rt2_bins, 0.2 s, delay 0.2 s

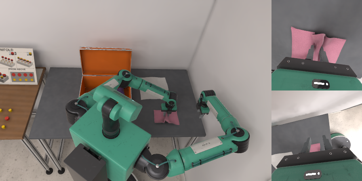R 675 -304 166, 5 -7 -100, -82 -57 -1, 42. L 620 -89 21, -1 0 -100, 59 -81 -1, 20. Base. Camera -278 -287 1329, 56 31 -77, 56 -83 8

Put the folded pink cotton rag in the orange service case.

0 128 128 128 128 128 128 158 128 128 126 128 128 128 220 128 128 128
